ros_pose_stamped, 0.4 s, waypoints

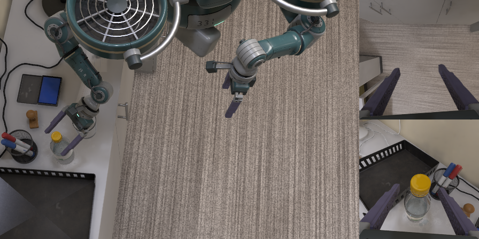R 225 -497 175, 26 -75 -60, -94 -33 0, 80. L 339 -7 440, 8 -14 -99, -96 27 -11, 80. Camera 826 -400 1844, -31 16 -94, 31 95 6
right_pose: {position: {x: 0.2253, y: -0.4971, z: 0.1747}, orientation: {x: 0.730, y: -0.517, z: 0.364, w: 0.258}}
right_gripper: {position: 0.0799}
left_pose: {position: {x: 0.3390, y: -0.0073, z: 0.4403}, orientation: {x: 0.599, y: -0.797, z: 0.079, w: 0.012}}
left_gripper: {position: 0.0800}

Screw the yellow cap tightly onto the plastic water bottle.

right_pose: {position: {x: 0.2261, y: -0.4974, z: 0.0954}, orientation: {x: 0.709, y: -0.498, z: 0.410, w: 0.286}}
right_gripper: {position: 0.0759}
